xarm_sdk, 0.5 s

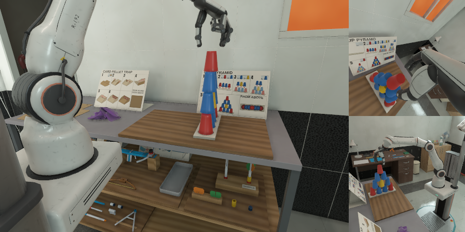R 623 -400 1233, 0 0 -100, 29 -96 0, 89, tips 21 11 177, 34 121 178, 9 121 178, -14 57 92, -30 56 80. Base. Camera -339 -365 1214, 93 14 -34, 14 -99 -3
arm.set_servo_cartesian([622.6, -400.4, 1233.0, -179.8, 0.1, 17.0])
arm.set_gripper_position(554)
arm.move_thumb(21.0, 11.0, 177.0)
arm.move_index(33.7, 121.2, 178.3)
arm.move_middle(9.4, 121.1, 177.8)
arm.move_ring(-14.0, 57.0, 92.0)
arm.move_little(-30.4, 56.3, 80.1)
base.move(0.0, 0.0, 0.0)

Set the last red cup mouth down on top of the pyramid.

arm.set_servo_cartesian([542.4, -343.0, 1257.1, -179.7, 0.2, 17.1])
arm.set_gripper_position(557)
arm.move_thumb(21.1, 11.2, 177.0)
arm.move_index(33.7, 121.5, 178.3)
arm.move_middle(9.4, 121.4, 177.9)
arm.move_ring(-14.0, 57.1, 93.9)
arm.move_little(-29.7, 56.2, 84.0)
base.move(-0.1, 0.1, 0.0)
